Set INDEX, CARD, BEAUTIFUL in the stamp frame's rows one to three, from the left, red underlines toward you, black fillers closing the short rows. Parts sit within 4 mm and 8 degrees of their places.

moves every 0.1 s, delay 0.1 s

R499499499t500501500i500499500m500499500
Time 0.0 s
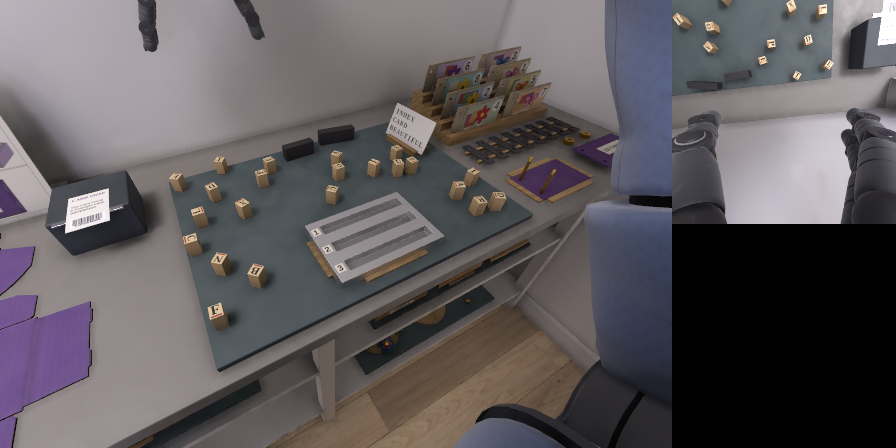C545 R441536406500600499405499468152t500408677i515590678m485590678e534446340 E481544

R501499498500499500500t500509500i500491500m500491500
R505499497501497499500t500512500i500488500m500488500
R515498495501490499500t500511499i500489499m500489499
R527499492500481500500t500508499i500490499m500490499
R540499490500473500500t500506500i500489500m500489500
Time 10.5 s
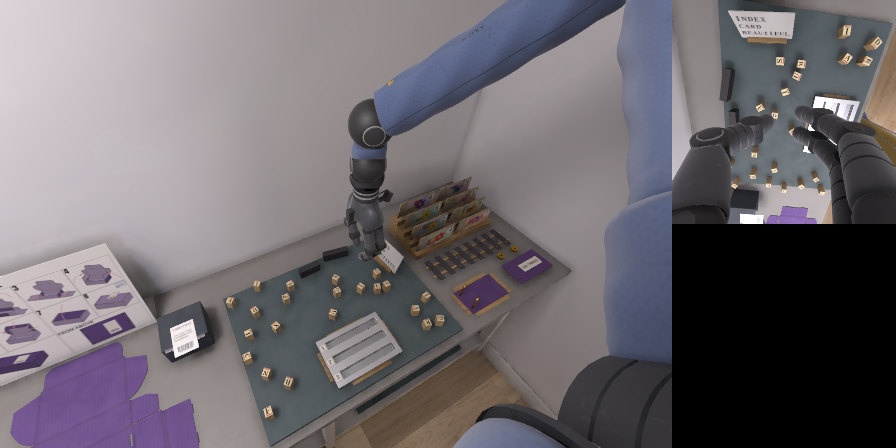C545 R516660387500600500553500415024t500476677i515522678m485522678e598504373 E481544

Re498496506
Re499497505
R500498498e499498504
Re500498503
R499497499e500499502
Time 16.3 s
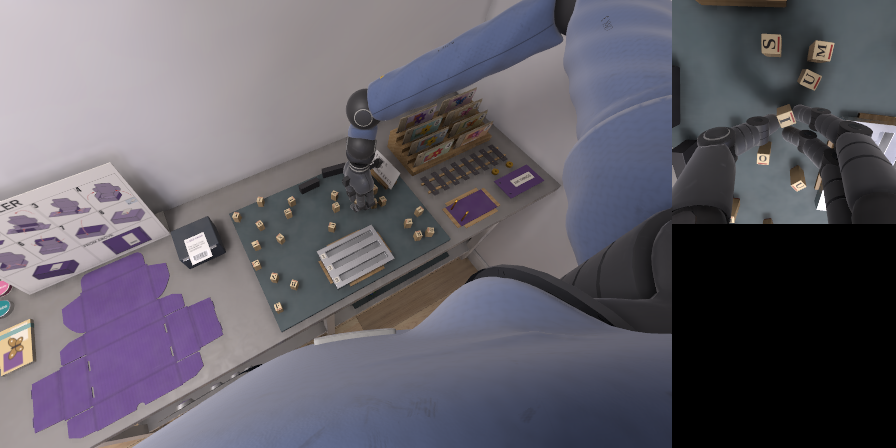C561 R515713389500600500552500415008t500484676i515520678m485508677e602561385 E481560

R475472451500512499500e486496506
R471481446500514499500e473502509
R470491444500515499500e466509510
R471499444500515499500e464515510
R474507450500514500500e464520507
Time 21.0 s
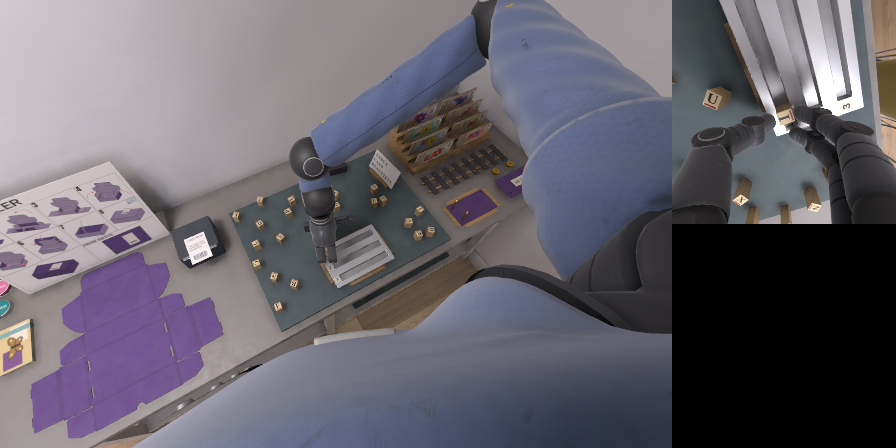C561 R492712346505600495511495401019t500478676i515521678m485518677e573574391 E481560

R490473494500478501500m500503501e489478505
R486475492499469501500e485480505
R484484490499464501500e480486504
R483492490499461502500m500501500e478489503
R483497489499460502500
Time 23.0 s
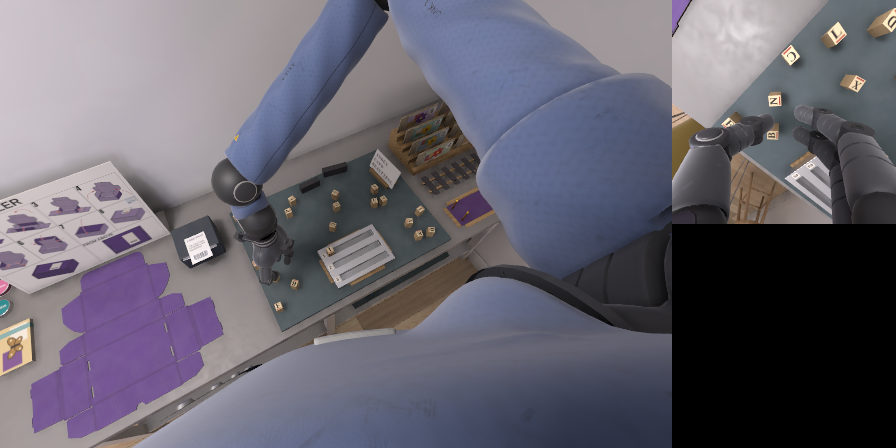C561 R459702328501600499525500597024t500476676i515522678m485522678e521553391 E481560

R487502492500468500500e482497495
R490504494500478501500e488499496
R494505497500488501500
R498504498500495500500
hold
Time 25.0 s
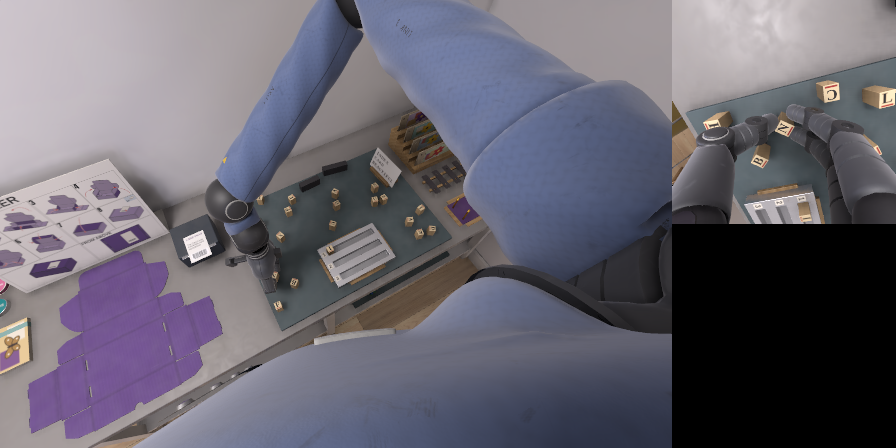C561 R453712325500600500482500598012t500481677i515511678m485519678e510558388 E481560

Rt500506498i500498498m500496499
R500499499500501500500t500507498i500498498m500495499
R502495500500503500500m500495499
R504489501501506500500t500504499m500494498
R511478505501516500500m500493498
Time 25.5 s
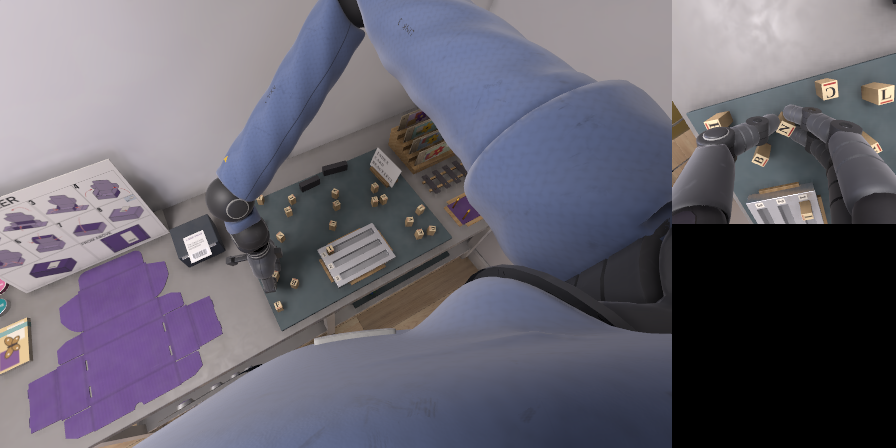C561 R454711326500600500485500599008t500483676i515508677m485519678e511558388 E481560

R518469508500526500500
R524471512500534501500e541482511
R528480513500539500500
R529490514500542500500
R528496514500542500500
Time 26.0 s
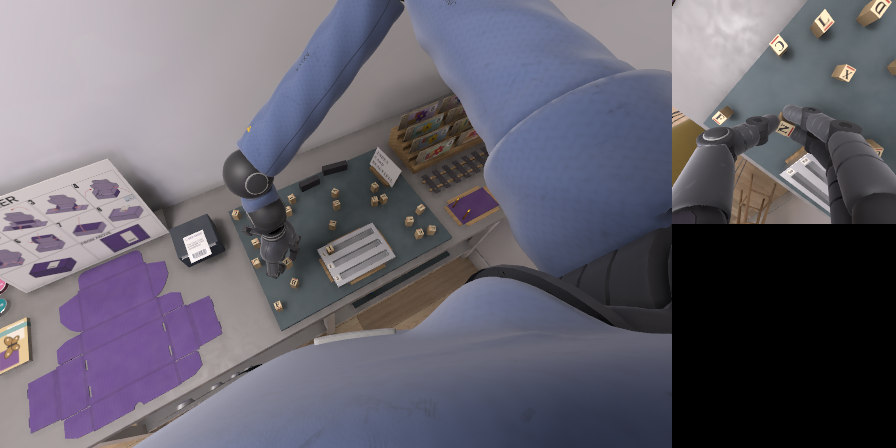C561 R465698332499600500541500591008t500483676i515508676m485518678e527550392 E481560

R529499514500543500500
R528499514500542500500e546506503
R529500514500542500500e547505502
R529500514500542500500e548504501
R528499514500542501500e547504497
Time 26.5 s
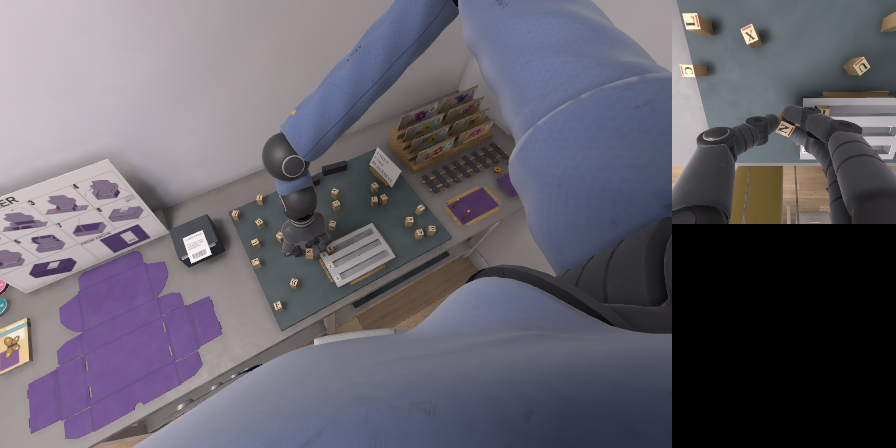C561 R481698340499600500594501534008t500483676i515508676m485518678e552553395 E481560

R528498514500542500500e547503497
R529499514500542500500e549505495
R528500513500540500500e547504494
R525499512500536500500e541500494
R521501510500530500500e534503493
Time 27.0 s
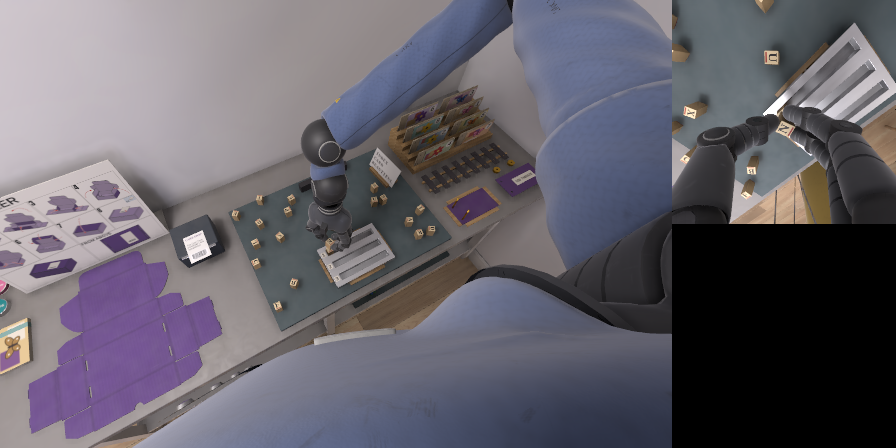C561 R497699348498600500591502459008t500483676i515508676m485518678e576555392 E481560

R512506506500520500500e523507495
R506512503500511500500
R502512500e510514497
R500508499e508515496
R499504499e507511497
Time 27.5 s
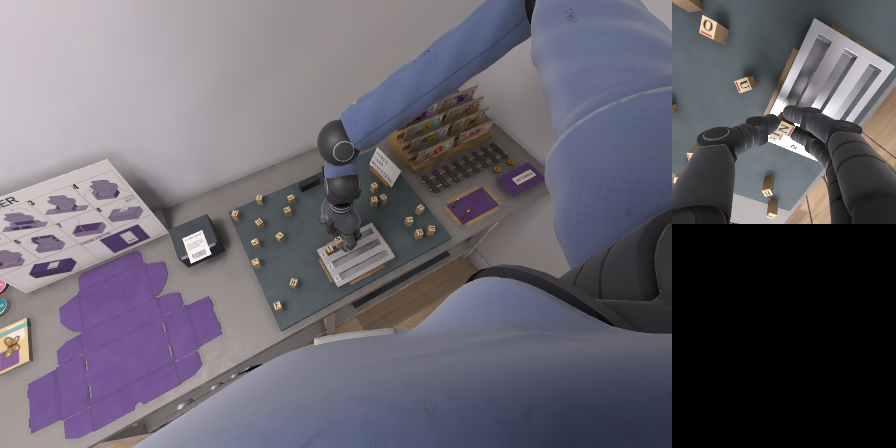C561 R502703351498600500577501436008t500483676i515508676m485518678e586559390 E481560

Re505503499
hold
hold
R496500497498499499500
R494501496497497497500
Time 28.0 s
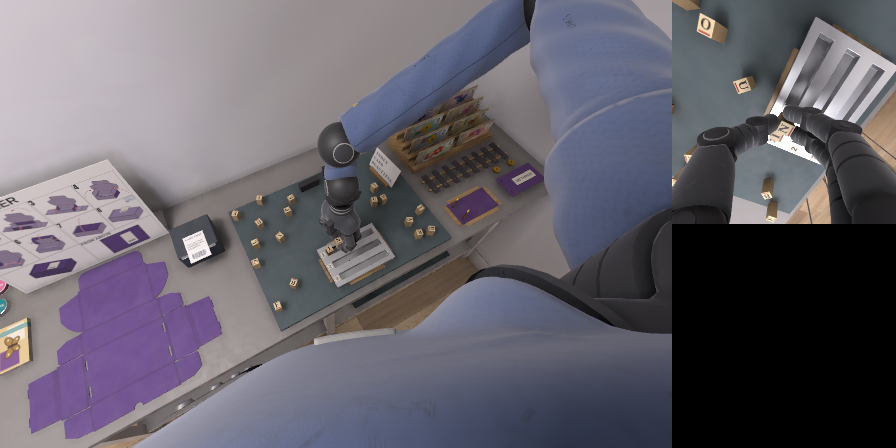C561 R502704351498600500577501437008t500483676i515508676m485518678e587562390 E481560

R493502496497497497500
R494502497497498498500
R497500498498498499500
hold
hold
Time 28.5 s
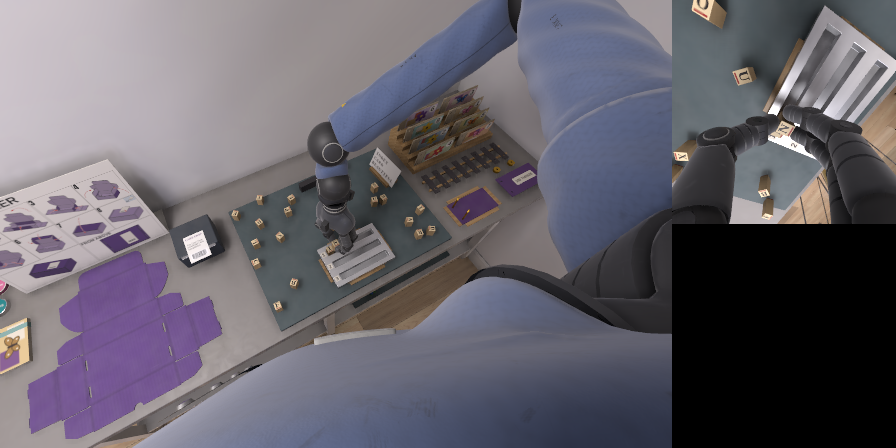C561 R500706350502600495580495441008t500483676i515508676m485518678e582562391 E481560

hold
R499500499
R499502499
R499503498
R499504498
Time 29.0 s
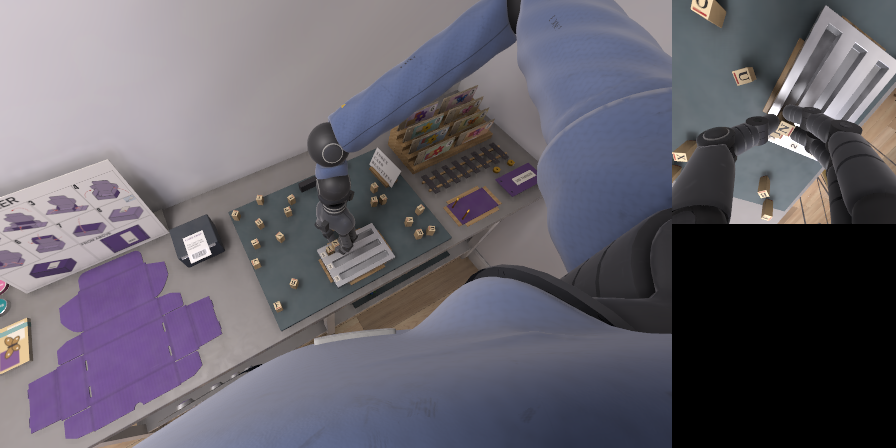C561 R500706350502600495580495441008t500483676i515508676m485518678e581563391 E481560

R499505498
R499505498
R499504498t500503499m500492497
R498504498
R498504498
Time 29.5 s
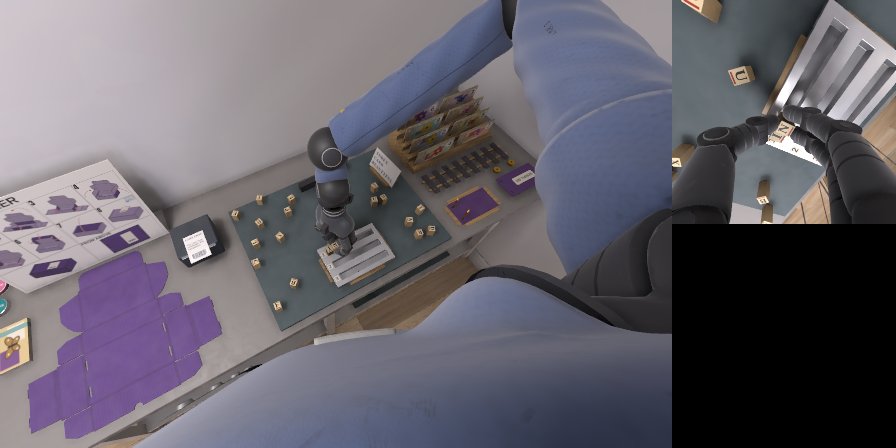C561 R499709349502600495580495441008t500483676i515508676m485518678e581565391 E481560

R499503499
hold
hold
Rt500503499m500494498
Rt500501500m500497499
Rt500499500m500501500
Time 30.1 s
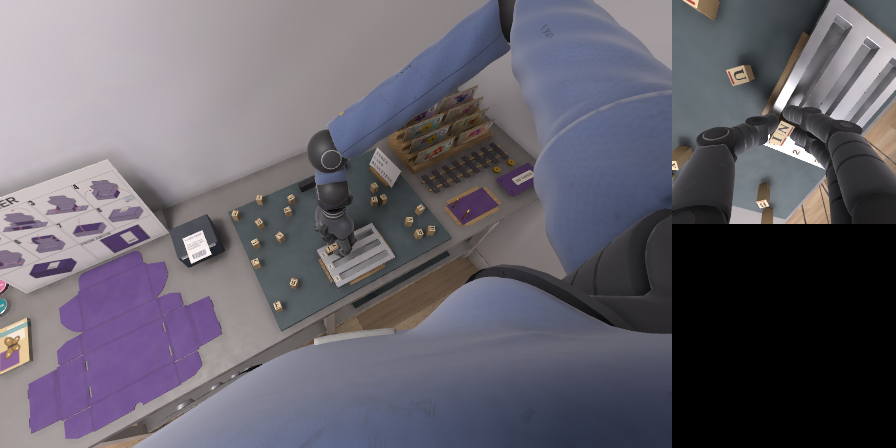C561 R499711349502600495580495441008t500482676i515508676m485518678e580566391 E481560

Rt500498500i500502500m500502500
Rt500497500i500504500m500503500
Rt500496500i500505500m500504500
Rt500497500i500505500
Rt500499500i500508501m500500499
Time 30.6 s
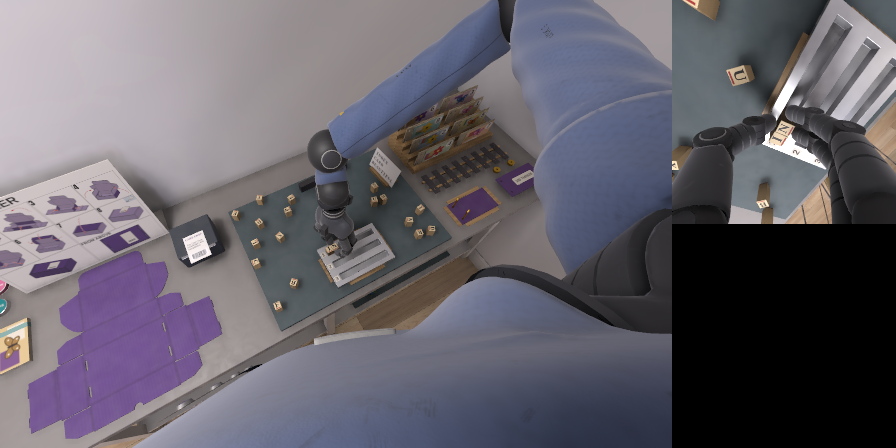C561 R499711349502600495580495441016t500478677i515512676m485522678e580566391 E481560

Ri500508501m500499500
Ri500506501
R499498498
R499494498500501500500
R499490499t500498500i500503501m500501500
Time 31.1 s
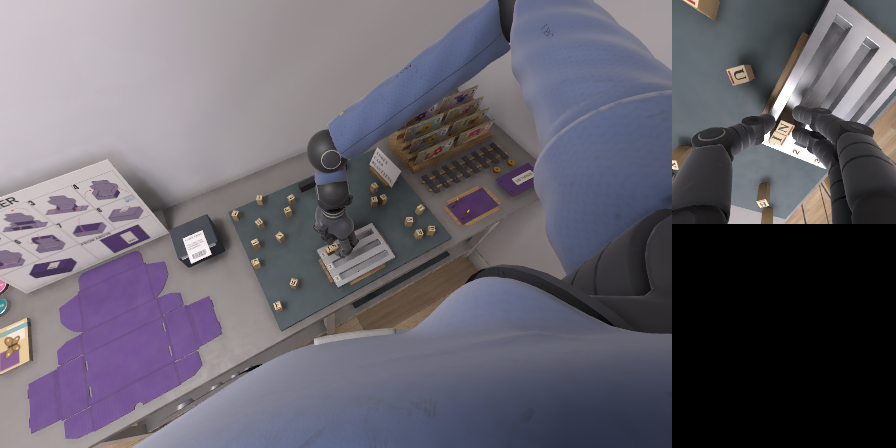C561 R499710349502600495580495440020t500478677i515520677m485521678e580566391 E481560

R496482500500505499500
R491473501501511499500
R484475503501521499500i500501500e493486503
R478484505501530499500
R474492506501535498500
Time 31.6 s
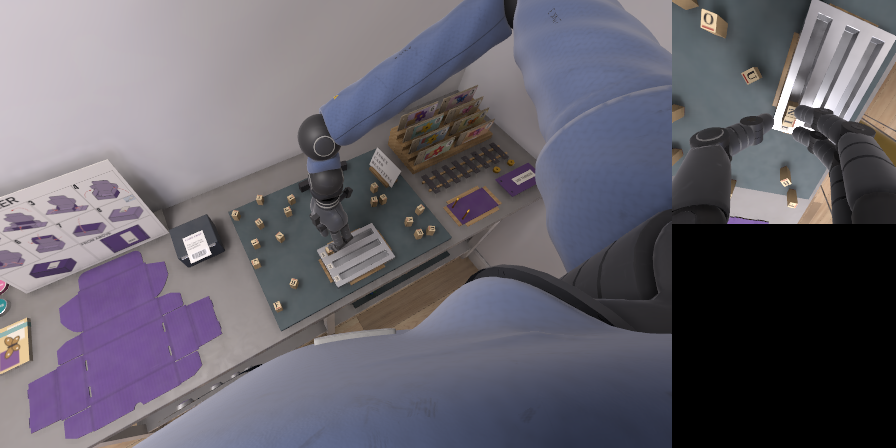C561 R494700351502600495564495423024t500476677i515522678m485522678e579560392 E481560

R472497507501537498500
R472499507502537499500e483508502
R472499507502537499500e481509501
R472499507502538499500e483510501
R472499506502538500500e483511500
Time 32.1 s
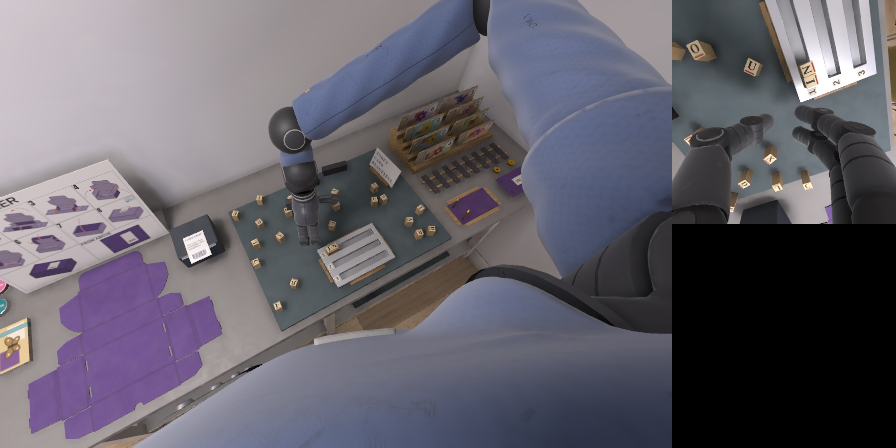C561 R479699355502600496500496400024t500476677i515523678m485522678e568564393 E481560

R472499506502539500500e483510500
R471498507501539500500
R472499507501538499500
R472499507501538499500
R472498507502538500500e483509499
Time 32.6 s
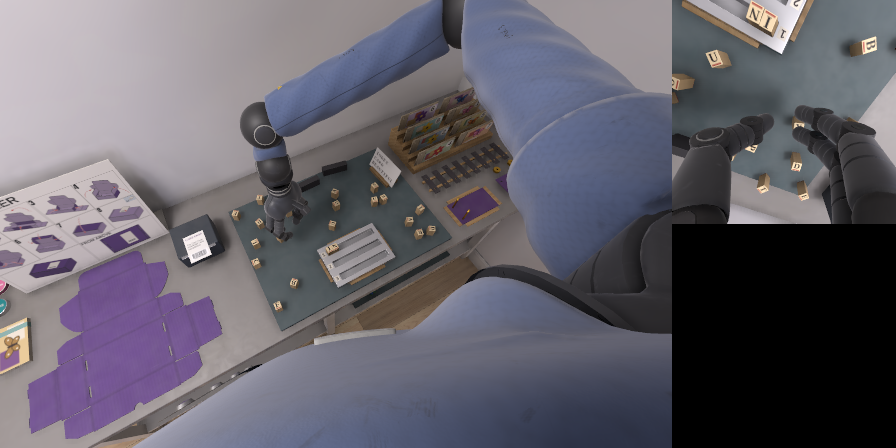C561 R464699360501600497433499426024t500476677i515523678m485522678e558570393 E481560

R472499506502538500500
R472499506501538500500e478503499
R472499507501538500500e475495500
R472498508502538500500e476498499
R472499506502538500500e480509497
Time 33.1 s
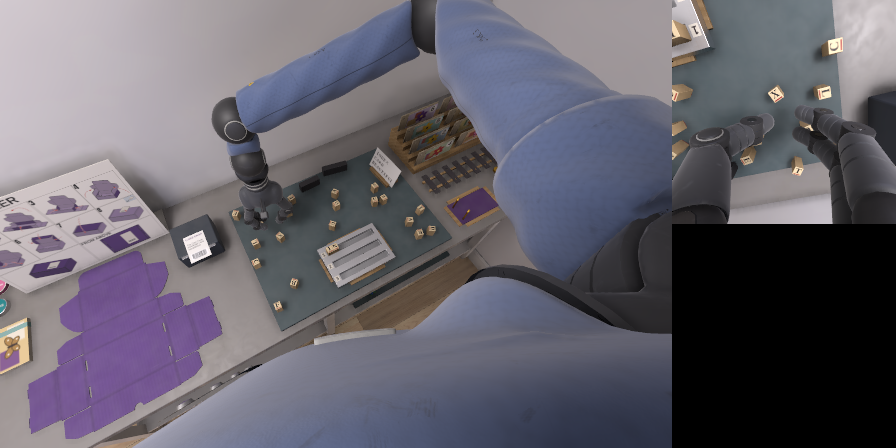C561 R450699364501600499401501488024t500476677i515523678m485522678e545572392 E481560

R475500505501535501500e484509497
R478502505501530501500e480498498
R485504504501521501500e484494499
R491505501501511500500e491499499
R497504499500505500500
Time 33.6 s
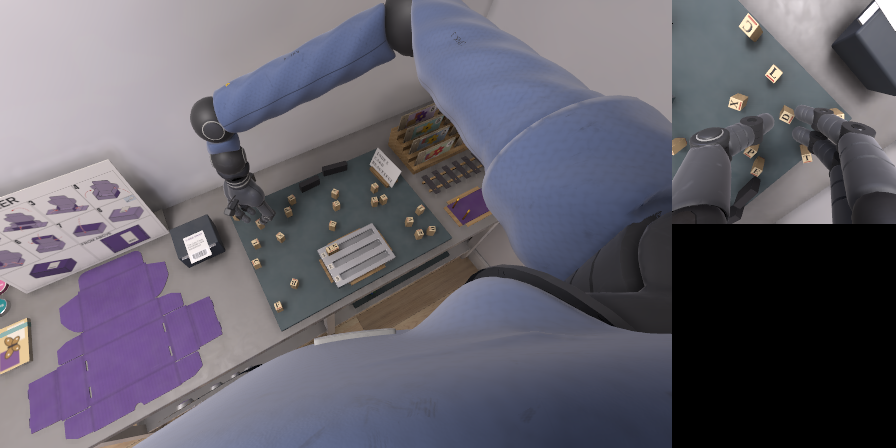C561 R439701367500600500408500540024t500476677i515523678m485522678e535572391 E481560

R499501499
hold
hold
R499503500
R499508501
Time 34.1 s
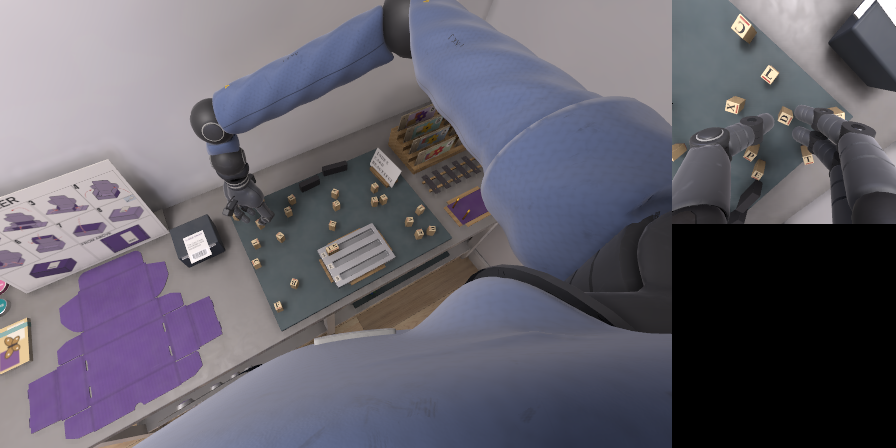C561 R438702368500600499409500542024t500476677i515523678m485522678e534573391 E481560

R499513501
R499516501t500505500i500495500m500496500
R500516499m500495500
R500513499t500505500i500495500m500495500
R499508499t500505500i500495500m500495500
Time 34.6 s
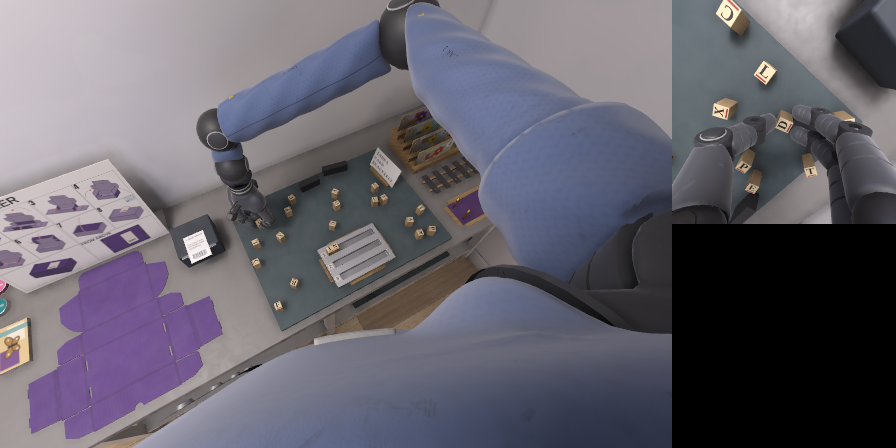C561 R438710368500600499409501542016t500480677i515519678m485519678e533578390 E481560

R499503499t500501500i500495500m500499500
Ri500495500
R500500499i500494499
Ri500494500
Ri500495500
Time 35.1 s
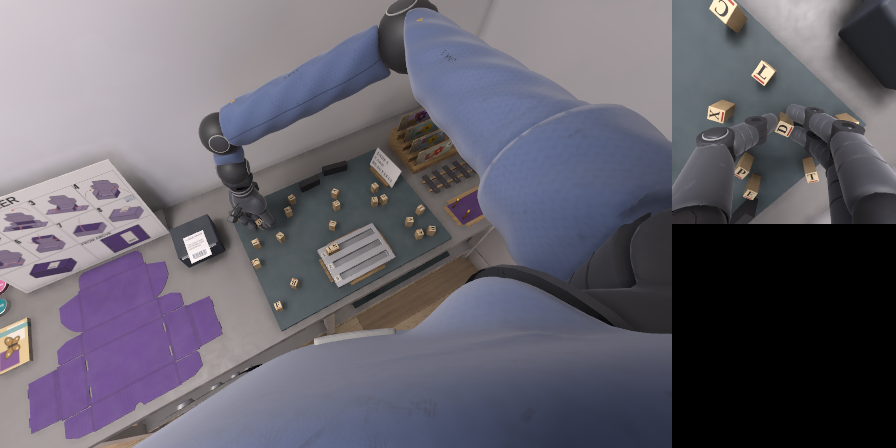C561 R438712369500600499409500542012t500481677i515511678m485518679e533580390 E481560

Rt500502499i500501500m500498499
Rt500505498i500500499m500496499
R500497498t500506498i500499499m500495499
R501494498500498500500i500498499m500495498
R504488498500494500500m500494498e504489503
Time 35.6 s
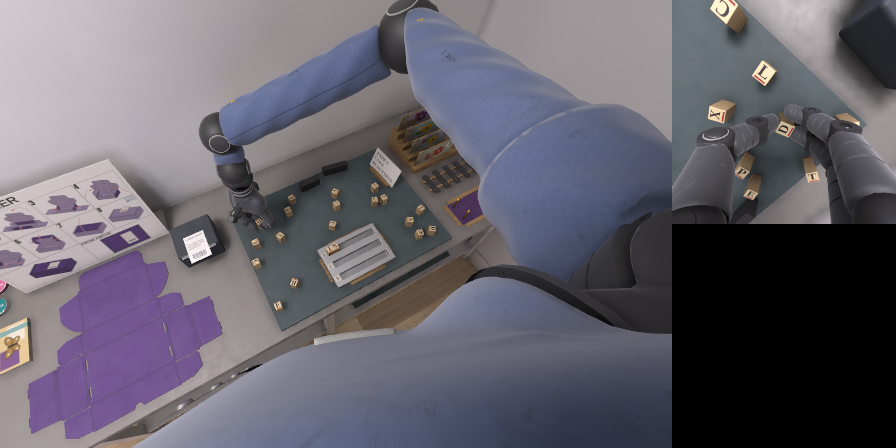C561 R439712368500600499409500542008t500483676i515509677m485518679e533580390 E481560

R512478496500484500500m500493498e510478506
R520470494500474500500e518470508
R528472491500466500500e522472507
R532480491500461500500e525474506
R533490491500459499500e522480504
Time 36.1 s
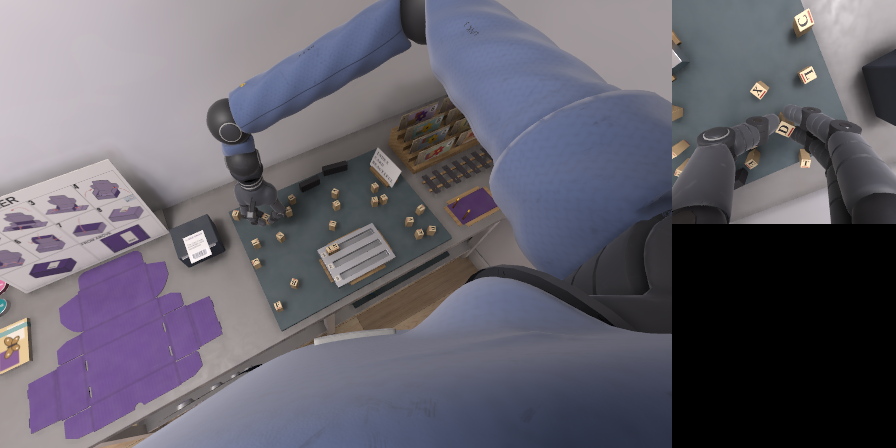C561 R449700366499600500400499499008t500483676i515508677m485518679e540567393 E481560

R532497491500458499500e522484503
R532500491499459499500e522486502
R532499491499459499500e522488501
R533499490500458500500e525487501
R533499490500458500500e523488500
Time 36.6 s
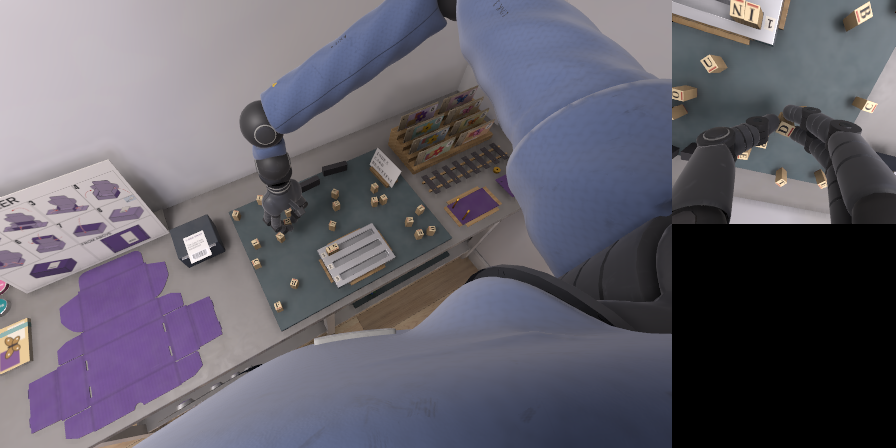C561 R466699361500600500429499429008t500483676i515508677m485518679e552558394 E481560

R534499491500458499500e525487501
R532498491500458499500e523487500
R532499491500458500500
R533499491500458500500e525487498
R534500490499458499500e523488498
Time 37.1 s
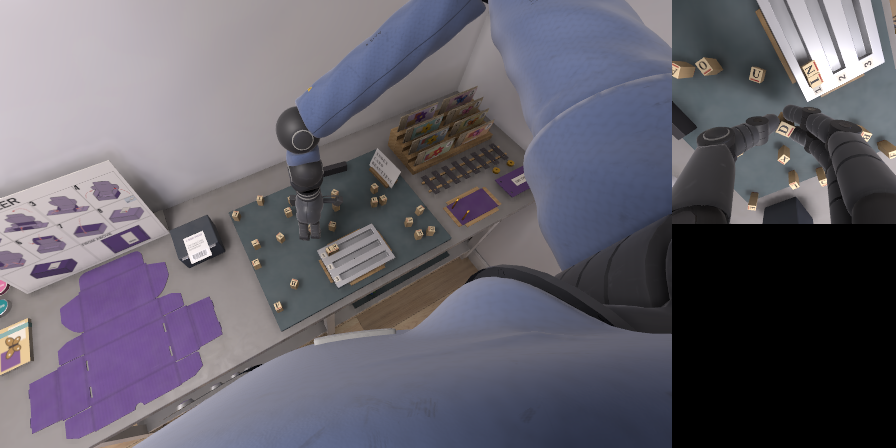C561 R485699357499600500501500400008t500483676i515508677m485518679e564552394 E481560

R532498491500459499500
R531499491500460500500e545514493
R529500491499462500500e555530489
R524501493500470500500e546528489
R516503495500479500500e532521491
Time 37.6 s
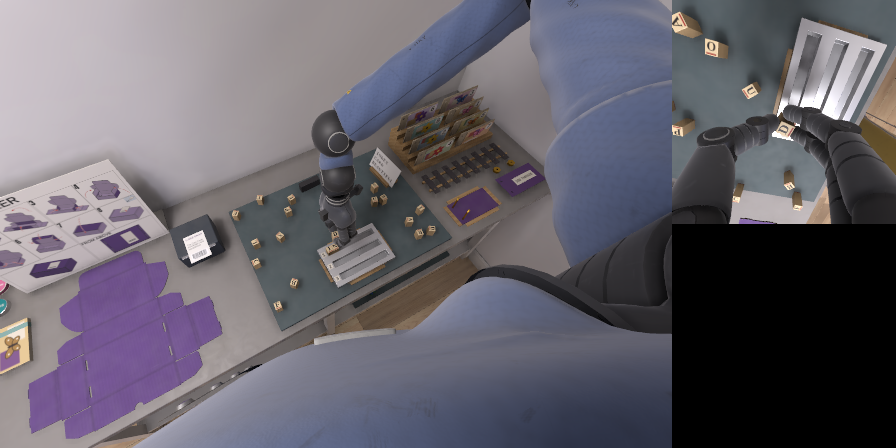C561 R501699353499600499568500427008t500483676i515508677m485518679e583553391 E481560

R507510497500490499500e515518495
R500515498500497499500
R498514498501499500500
R499509498
R501503499
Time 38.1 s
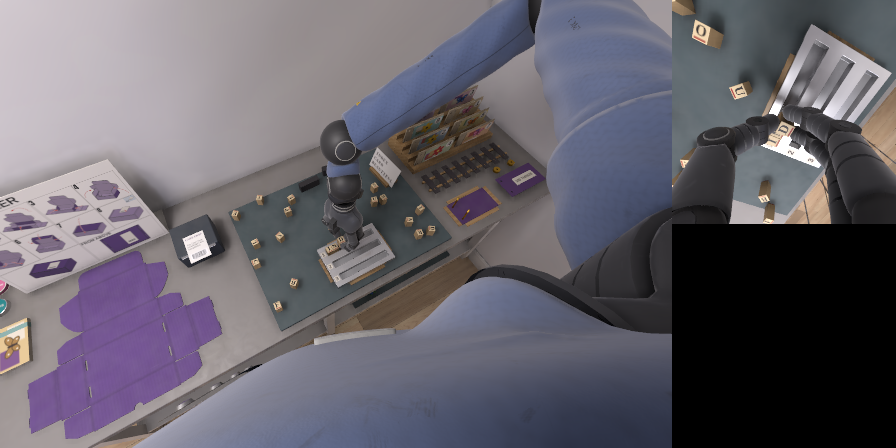C561 R504705352499600499578500437008t500483676i515508677m485518679e590563389 E481560

hold
hold
hold
R498499499
R497501499498499499500
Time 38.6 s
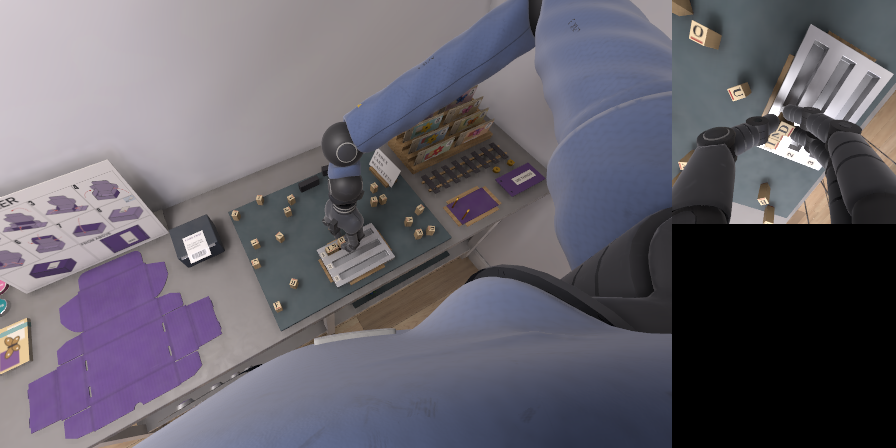C561 R504706352499600499578500437008t500483676i515508677m485518679e590563389 E481560

R497503499495497498500
R496504499495497497500
R497504499497498498500t500503499m500492497
R498504499
R499504498
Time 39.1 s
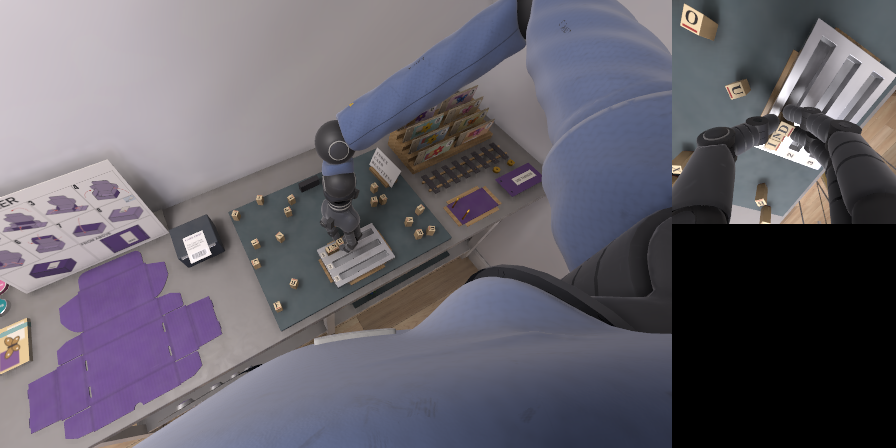C561 R503708352503600493580494440008t500483676i515508677m485518679e586564389 E481560

R499504497
R499504498
R498504499
hold
hold
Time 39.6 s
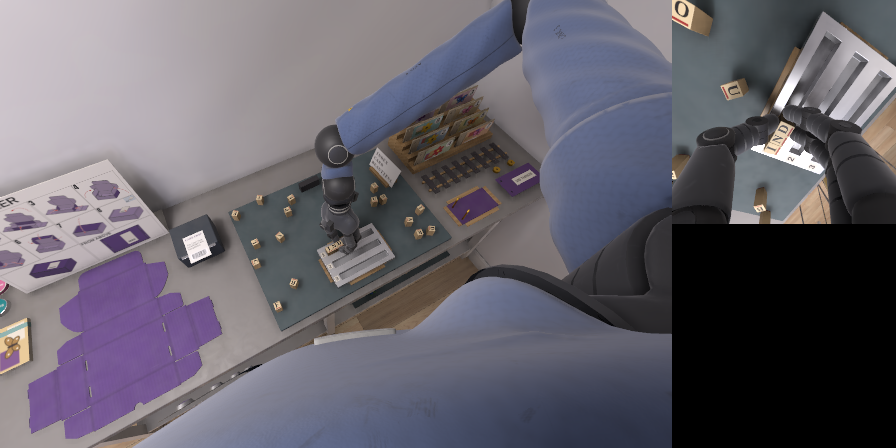C561 R503711351502600493580494440008t500482676i515508677m485518678e586567389 E481560

hold
Rt500502499m500495498
Rt500501500m500499500
Rt500499500i500501500m500501500
Rt500498500i500503500m500502500
Rt500496500i500504500m500503500
Rt500495500i500505500m500504500
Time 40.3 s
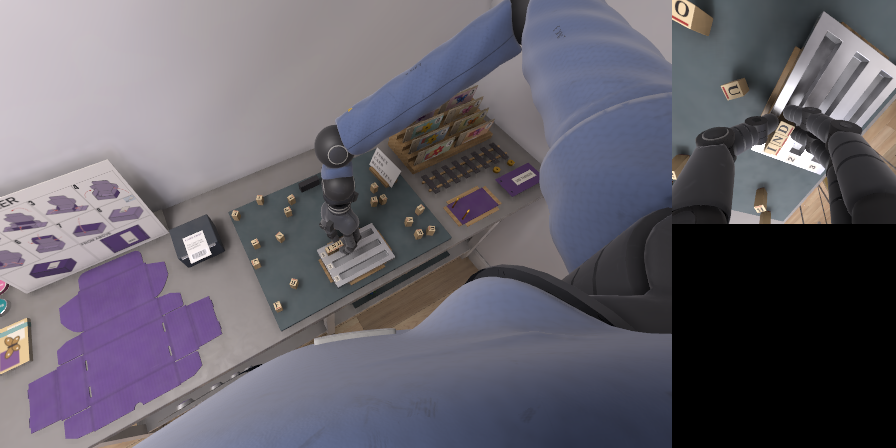C561 R503711352502600493580494440010t500481677i515509677m485519679e586567389 E481560

Rt500497500i500507501m500503500
Rt500499500i500508501m500500499
Ri500507501
R500498499
R500496499
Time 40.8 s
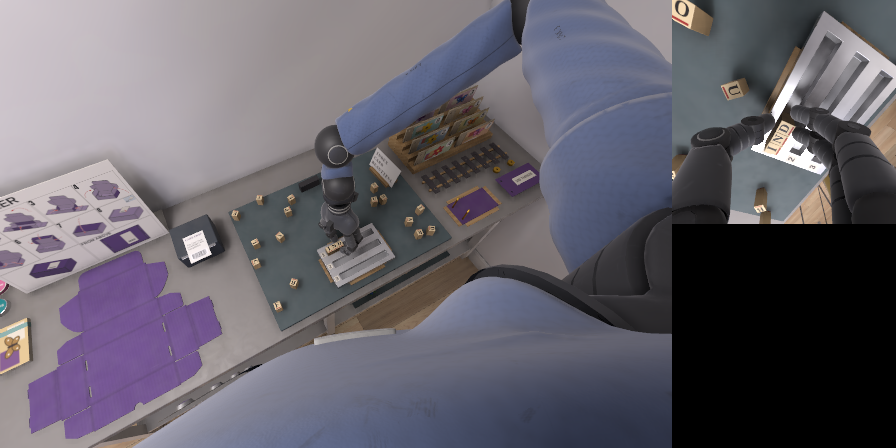C561 R503711352502600493580494440020t500477677i515518678m485522678e586567389 E481560

R499492499i500501500
R499486499t500499500i500502500m500501500
R497477501500497500500i500502500e501484501
R493473505500492500500i500502500e498478503
R484479513500483501500e491481504
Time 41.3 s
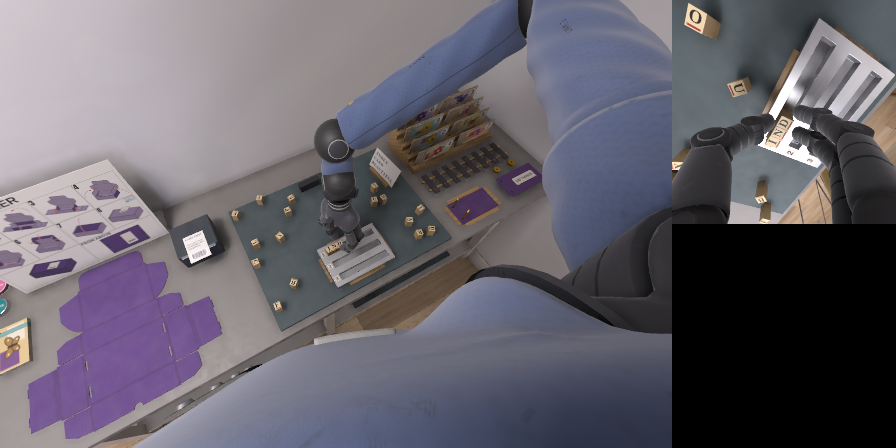C561 R502705352502600493581494441023t500476677i515521678m485522678e586563390 E481560

R476488521500475502500e484485505
R470495528501468502500
R467498531501463502500
R466498532501461502500
R465498532501460502500e469487505
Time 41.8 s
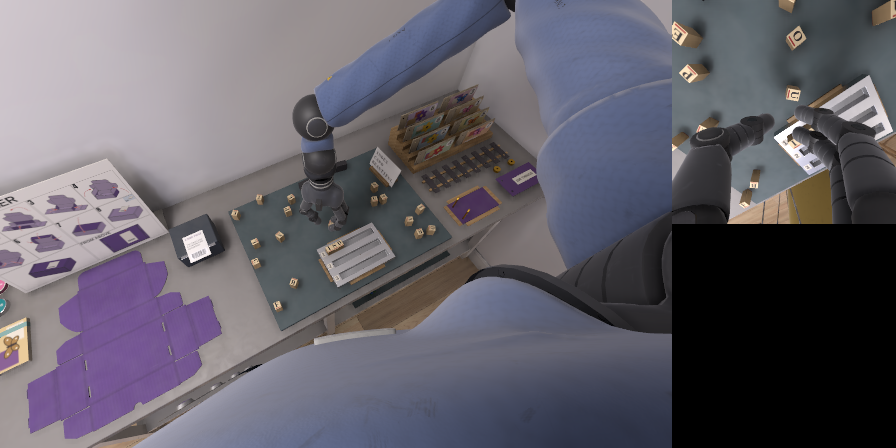C561 R490699364502600495599497487024t500476677i515522678m485522678e575554393 E481560

R465498532502461502500
R465498533502461502500
R466499532502460502500e467488502
R467499531502462502500e470492501
R471501527502467501500
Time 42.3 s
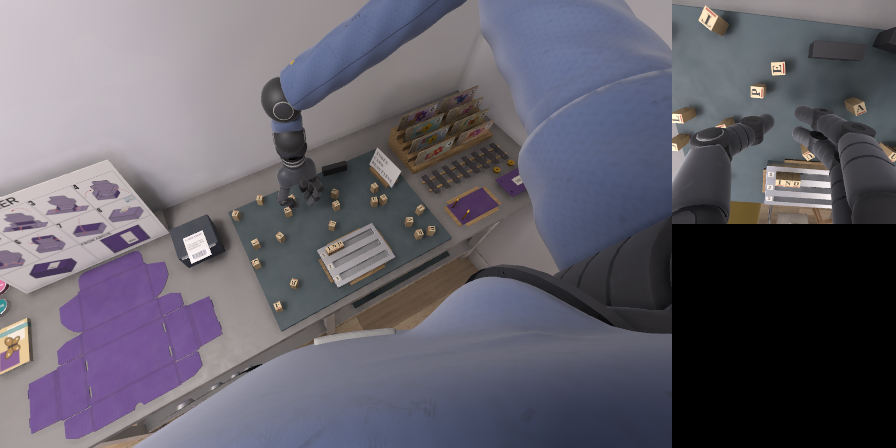C561 R471700383501600498582500558024t500476677i515522678m485522678e556548394 E481560

R476503522501473501500e484512500
R485503513501483501500e494514500
R494505506501492500500
R497502501501497500500
hold
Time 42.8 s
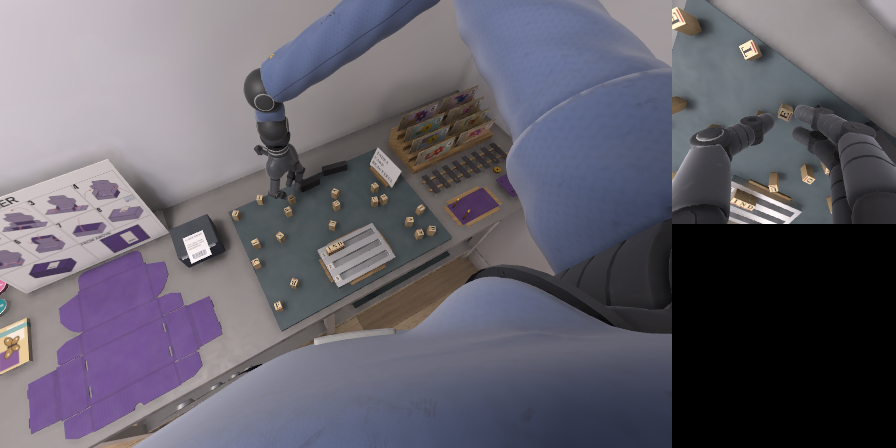C561 R461702393500600499552500586024t500476677i515522678m485522678e547549394 E481560

hold
hold
R500503499
R501508500
R501514500
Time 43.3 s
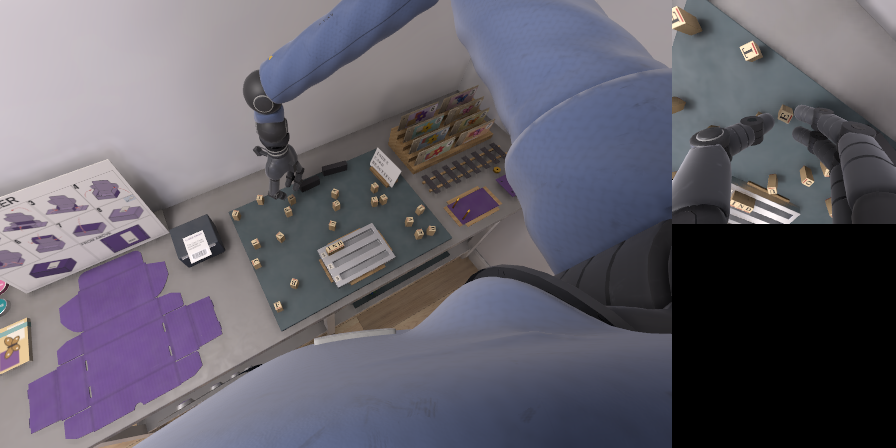C561 R461703393500600500551500586024t500476677i515522678m485522678e547551394 E481560

R500516500t500504500i500496500m500496500
R500516499t500505500i500495500m500495500
R500513498t500505500i500495500
R499508498t500505500i500495500m500495500
R499503499t500501500i500495500m500499500
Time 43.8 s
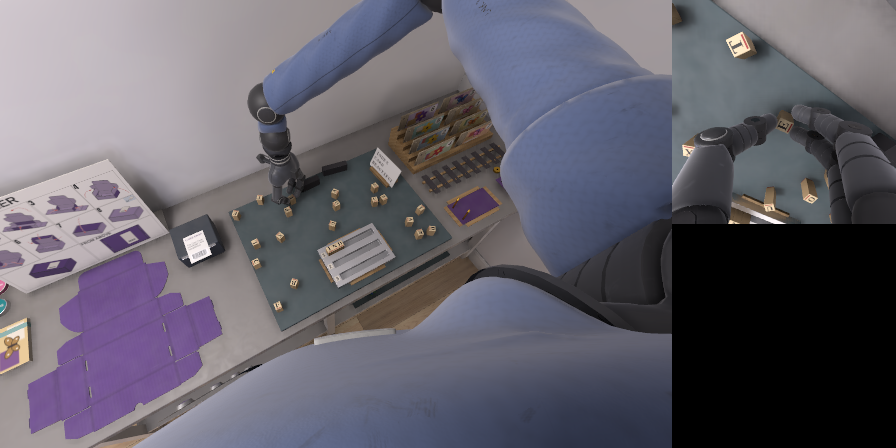C561 R461711394500600500551500586015t500480677i515518678m485518678e545556394 E481560

Ri500495500
Ri500495500
Ri500495500
Ri500495500
Rt500502499i500499499m500498499
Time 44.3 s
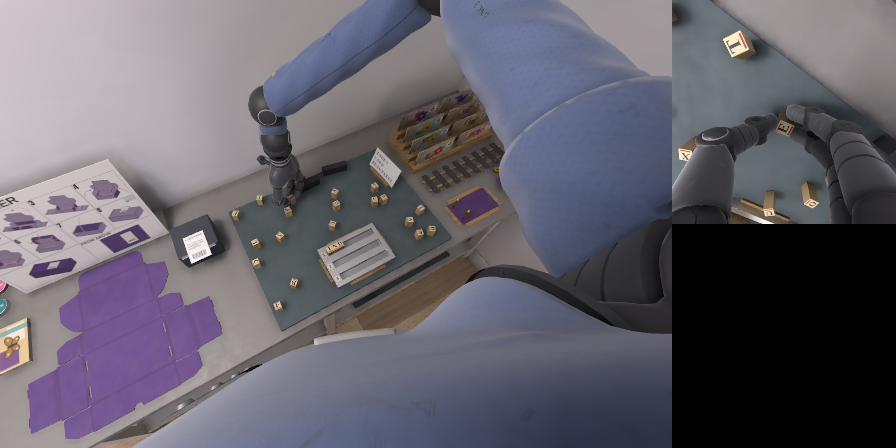C561 R461712394500600500551500586012t500481677i515511678m485518678e545557394 E481560

Rt500505498i500498499m500496499
R500498499t500506498i500499499m500495499
R500494499500501500500
R501488497500502500500i500499499m500494498
R506478493500507500500
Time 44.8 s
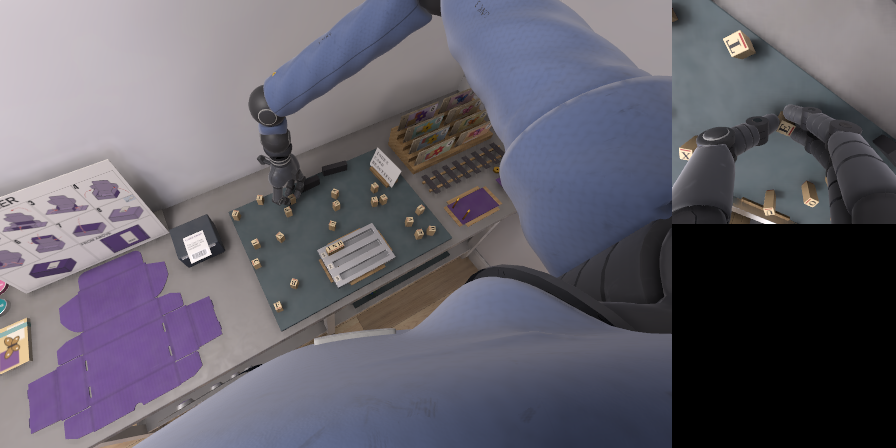C561 R462711394500600500551500586008t500483676i515508677m485519679e545556394 E481560

R512470488500513500500
R521472481500522500500
R529480474500530500500
R533490471500535500500e537505498
R534496470499537500500e538508497
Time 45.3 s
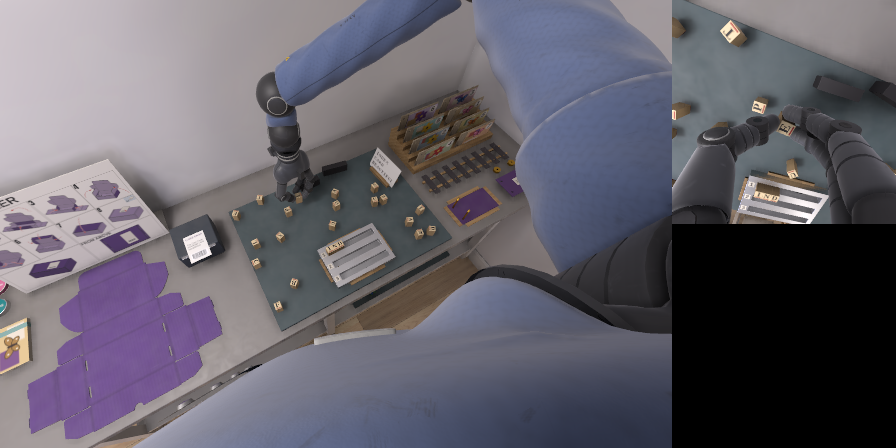C561 R470699386500600500576500565007t500483676i515507676m485518679e559551394 E481560

R534500469499537499500
R535500469499537499500
R534499470499536500500
R535500469499537500500
R534499469500537499500e534508492
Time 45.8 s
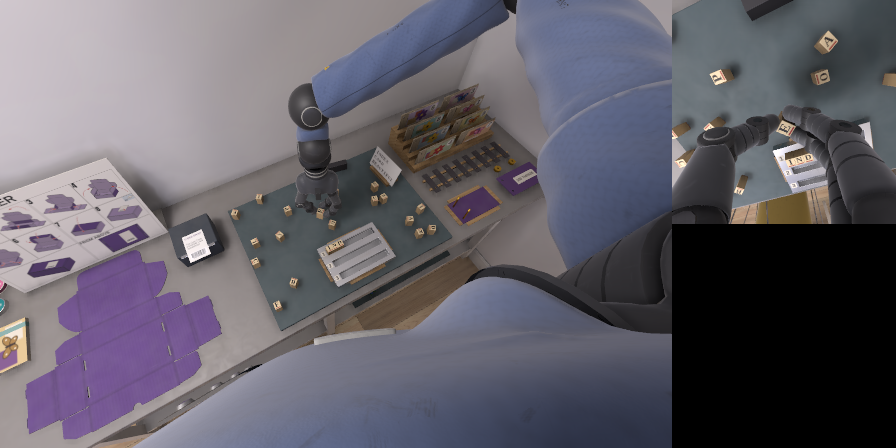C561 R489697370499600499600501502007t500483676i515508676m485518679e580556392 E481560

R533499470500536499500
R529501473499532499500
R525505477499527499500
R516509485500518499500
R507515492500509500500
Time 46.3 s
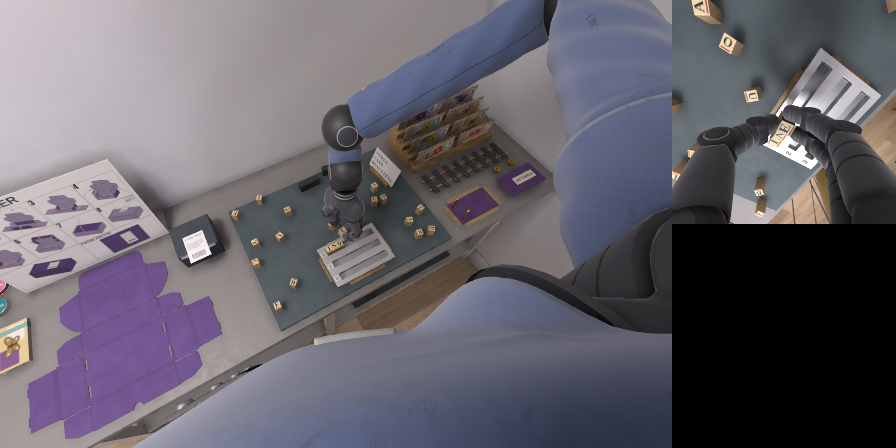C561 R506699356500600499582500443007t500483676i515508676m485518679e596562387 E481560

R502514496
R500509498
hold
R500500499
hold
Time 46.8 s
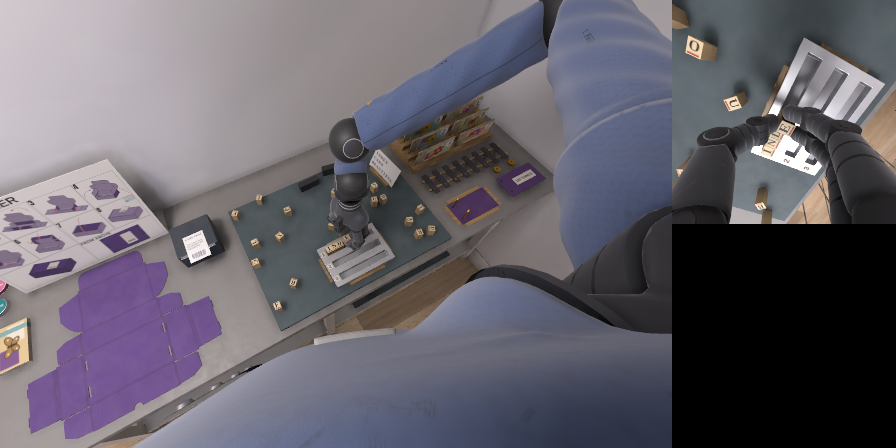C561 R508706354500600499577499436007t500483676i515508676m485518679e597567386 E481560

hold
R499499499
R497501499498499498500
R496502499495497497500t500503499m500493497e490497504
R496503499495497497500
